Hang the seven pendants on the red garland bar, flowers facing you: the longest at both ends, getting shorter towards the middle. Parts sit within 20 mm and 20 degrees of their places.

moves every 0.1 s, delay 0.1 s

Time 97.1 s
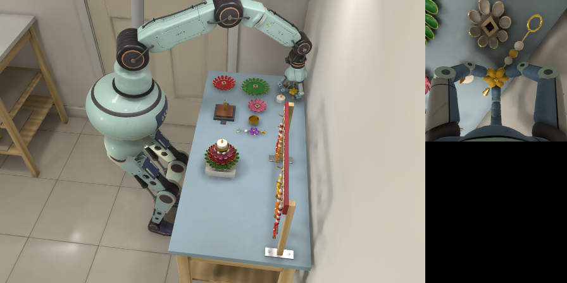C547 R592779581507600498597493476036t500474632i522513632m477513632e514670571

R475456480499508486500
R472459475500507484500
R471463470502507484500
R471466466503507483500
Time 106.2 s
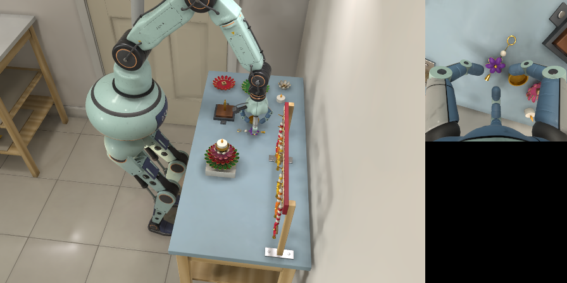C547 R546779528500600500510500599047t500469633i528516633m473516633e497647543

R500523498
R499523499
R500518499
R500510500
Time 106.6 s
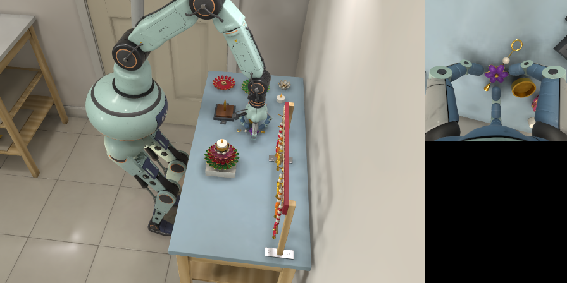C547 R545789527500600500510500599047t500469633i528516633m473516633e502652541

Rt500499501
Rt500503500i496498500m504497500
hold
hold
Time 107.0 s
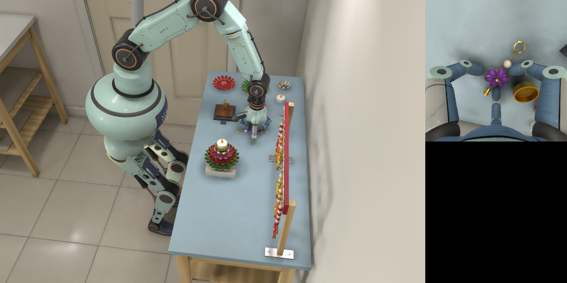C547 R546790527500600500510500599042t500471632i526515632m475514632e502653541

R499504500t500506501i496498501m504498501
Rm504498501
Ri501500501m499500501
Rt500499499i499499499m501499499
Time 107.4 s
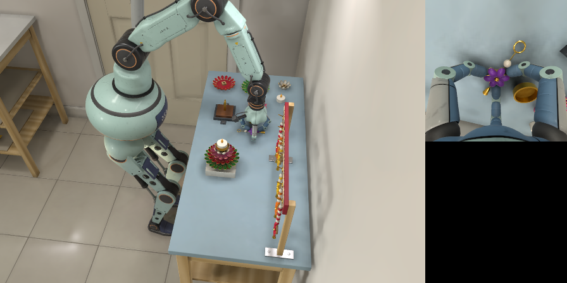C547 R546790527500600500510500599037t500475633i524514632m477513632e502652541

Rt500501499i496497498m504497498
Rt500501499i495497498
Rm504498499
Ri496498499
hold
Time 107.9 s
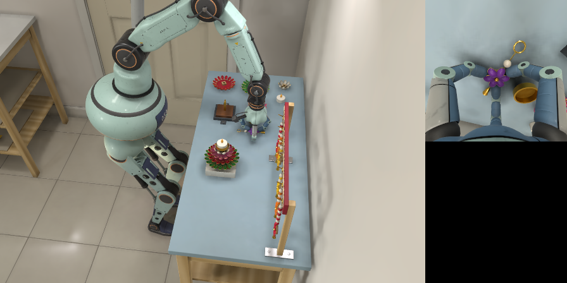C547 R546790527500600500510500599036t500474631i523513631m478512631e502653541

hold
R500499501
R500494501500501500500
R499486499498505498500
R498480496497511495500t500502499
R497475491496520490500
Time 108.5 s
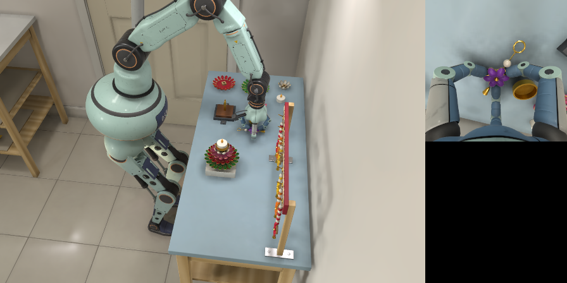C547 R545786527503600498516502599036t500474632i523513632m478512632e498648542

R496473485496528485500
R494473481498533482500
R493474479500535481500
R493476479503534481500
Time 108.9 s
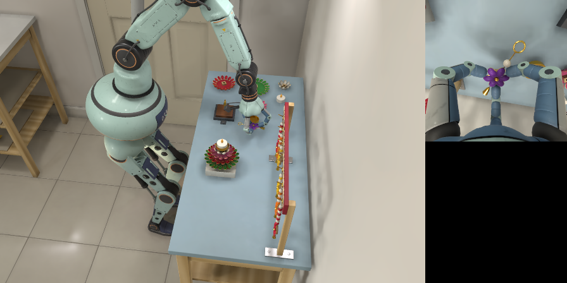C547 R544774520523597488556497583036t500474632i523513632m478512632e487637543

R493478478506532481500
R493481478507529483500
R494484480507524486500
R495486482508522486500
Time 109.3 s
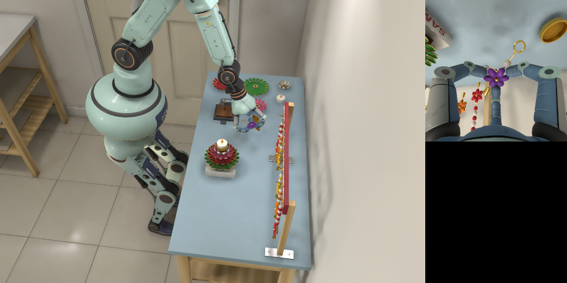C547 R541764511541589481583472548036t500474632i523513632m478512632e478631541

R495485479511524484500
R493482473514528481500
R493481469517530479500
R493481467519531477500
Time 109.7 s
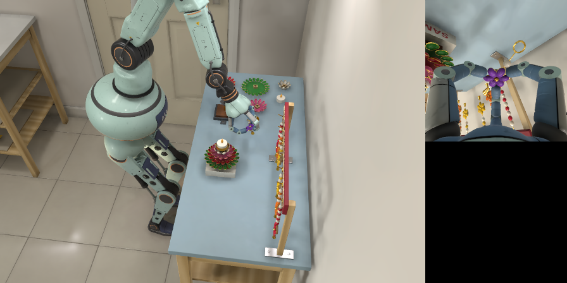C547 R539757501556580478583444508036t500474632i523513632m478512632e472629538

R494483466521529477500
R496484465523527477500
R497485463524525477500
R499486462525523477500
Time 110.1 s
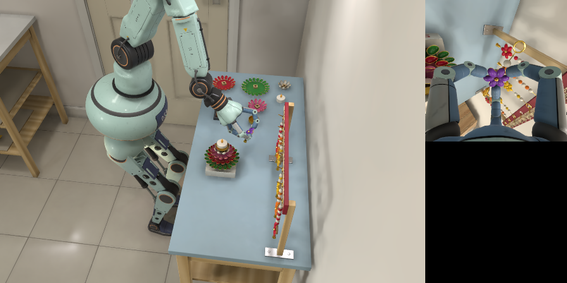C547 R537748483574563475545426449036t500474632i523513632m478512632e469630530

R501487461527521476500
R503487460529519475500
R506489460529515476500
R509491458530512476500
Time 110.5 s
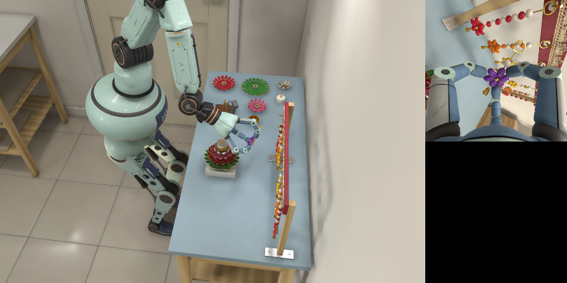C547 R538742468585546475506444418036t500474632i523513632m478512632e469636517

R512493459530507477500
R515494461529503478500
R515496468523501482500
R512497477516500487500
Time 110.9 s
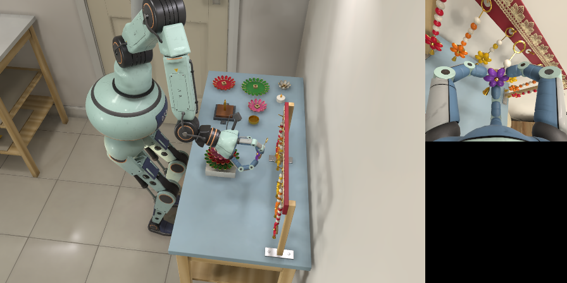C547 R543739451595525483486486402036t500474632i523513632m478512632e470649501

R507498488508500493500
hold
hold
R501501500500500500500
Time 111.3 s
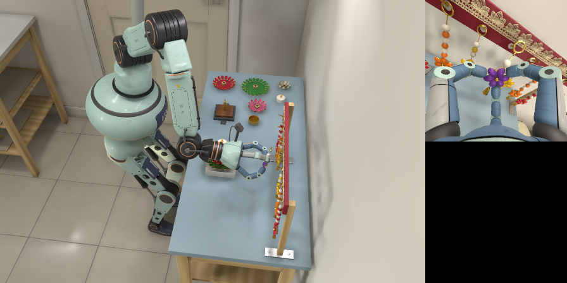C547 R546738446597518486486498401036t500474632i523513632m478512632e471652498

R504502499
R507502498
R510503497
R512505498
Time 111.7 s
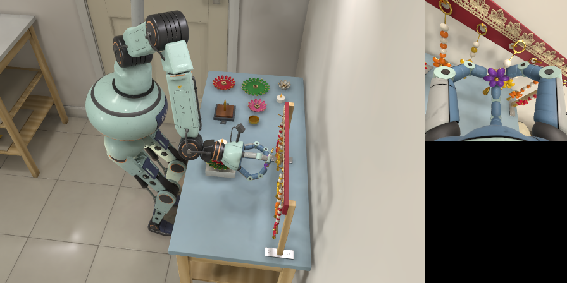C547 R548738445597518486486498401036t500474632i523513632m478512632e473654498

R511506499
R510506499
R507505499
R504504499
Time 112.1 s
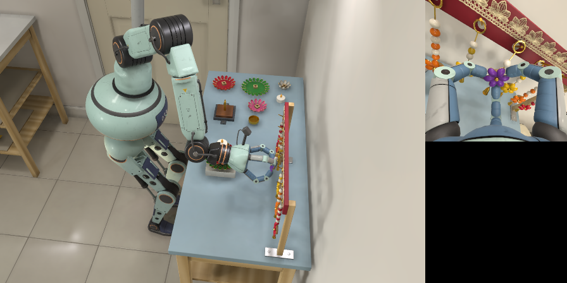C547 R553741445597518486486498401036t500474632i523513632m478512632e475656497

hold
hold
hold
Rt500501500i498499499m502499499
Rt500501500i499500500m501500500
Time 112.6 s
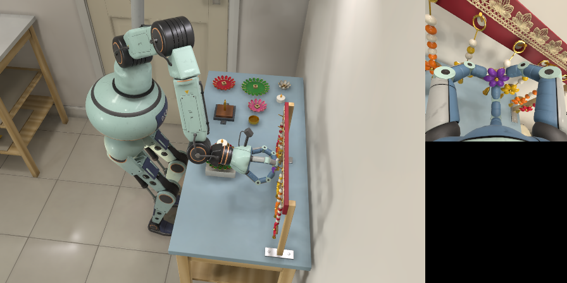C547 R553742445597518486486498401036t500474632i523513632m478512632e475657497

Rt500498500i502501500m498501500
Rt500495500i504502501m496502500
Rt500495500m496502500
Ri502501500
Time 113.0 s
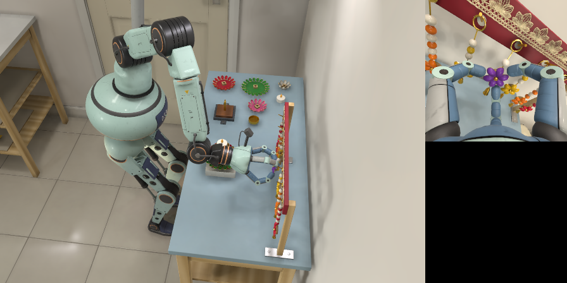C547 R553742445597518486486498401043t500470632i526515633m475514632e475657497

Ri501501500m498502501
Rt500499501i501501500
Rm499501501
hold
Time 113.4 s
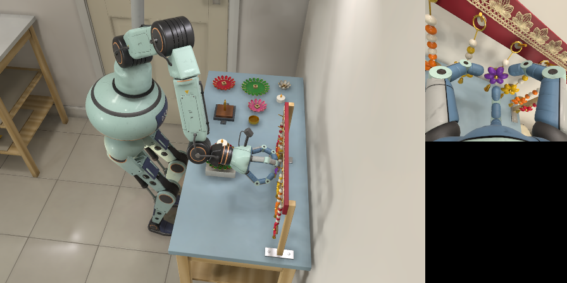C547 R553742445597518486486498401047t500468633i527516633m473516633e475657497

hold
hold
hold
hold
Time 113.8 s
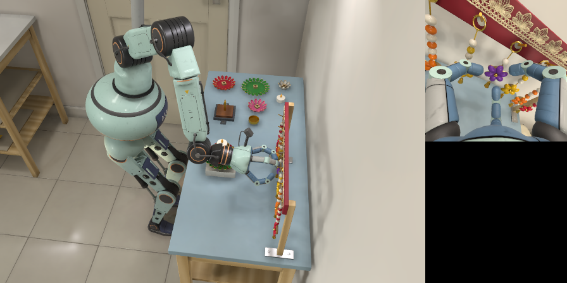C547 R553742445597518486486498401047t500468633i528516633m473516633e475657497

hold
hold
hold
hold
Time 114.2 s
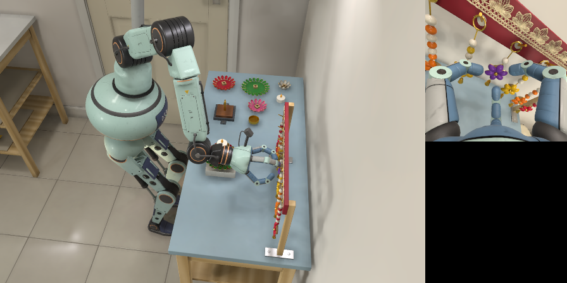C547 R553742445597518486486498401047t500468633i528516633m473516633e475657497

hold
R496501502
R490500503500501501500
R478497503501505505500
R467493504503510509500
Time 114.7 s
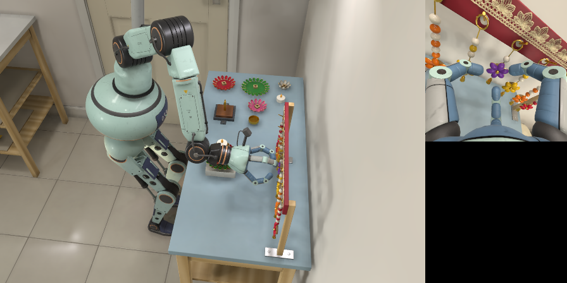C547 R548742445596522483483498401047t500468633i528516633m473516633e473653498

R462488506504516514500
R462486507504520518500t500498503i505503507m495503506
R469488507505522520500t500495505
R478491505506522521500
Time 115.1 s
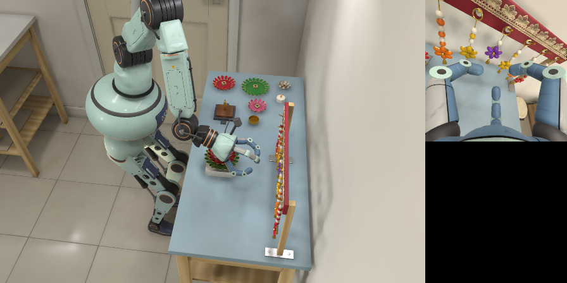C547 R532737447580545460457497410055t500466636i532518638m469518638e466635515

R485493504507522520500
R490494503508520518500
R493495503507516513500
R496496502505511508500
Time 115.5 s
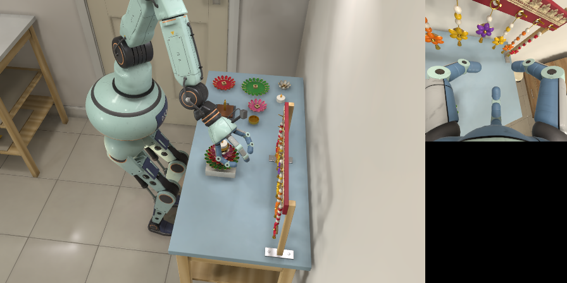C547 R527735448555565448436493424059t500463638i533519639m467519639e463627530

R498498501503505504500t500499501
hold
hold
hold
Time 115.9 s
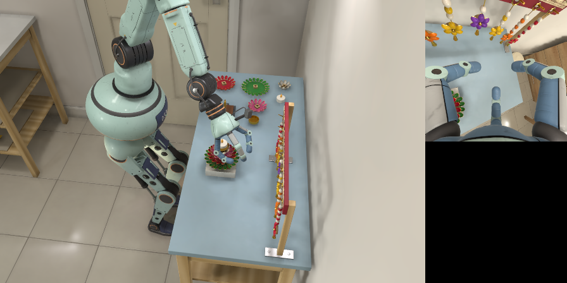C547 R525735449548570447431492428059t500462639i533519639m467519639e463627531

hold
hold
hold
hold
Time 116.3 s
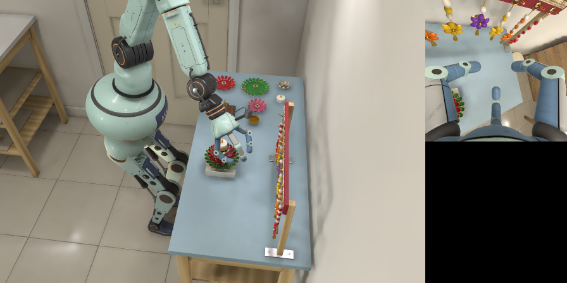C547 R526735449548570447431492428059t500462639i533519639m467519639e463627531

hold
hold
hold
hold
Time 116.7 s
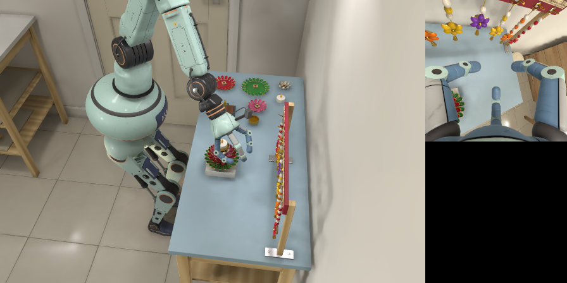C547 R526735449548570447431492428059t500462639i533519639m467519639e463627531

done
